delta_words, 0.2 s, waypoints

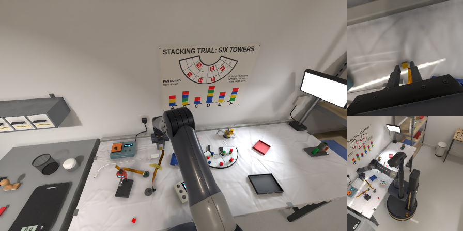R -87 735 591, -1 100 0, 97 1 23, 28. Base. Head -8 38. Camera 758, 0 62 79, 100 0 0

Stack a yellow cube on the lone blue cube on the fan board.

R down 6 away 1 tipaway 0 B500500500
